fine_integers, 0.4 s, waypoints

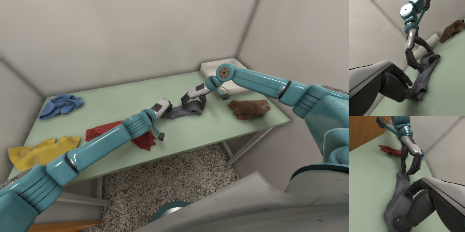R 518 -279 831, 0 0 -100, 49 87 0, 67, tips 15 6 124, 21 88 125, 4 88 125. L 533 -147 834, 32 -38 -87, -56 66 -50, 8, tips 15 -35 124, 21 -58 125, 4 -58 125. Base. Head -22 52. Camera 158 -28 1304, 57 -23 -79, -38 -93 0
51839,-27904,83144,-7930,-30352,-21,6712,1486,562,12441,2141,8777,12521,361,8772,12495,53279,-14744,83440,-9867,27007,-7235,757,1486,-3548,12412,2083,-5784,12533,403,-5827,12540,0,0,0,-3847,9085

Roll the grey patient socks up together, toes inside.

51651,-28379,83138,-7930,-30351,-27,5210,1495,1292,12443,2138,7831,12523,365,7914,12500,53277,-14743,83435,-9867,27007,-7233,744,1465,-3528,12392,2081,-5803,12539,407,-5818,12478,14,-7,0,-3817,9085
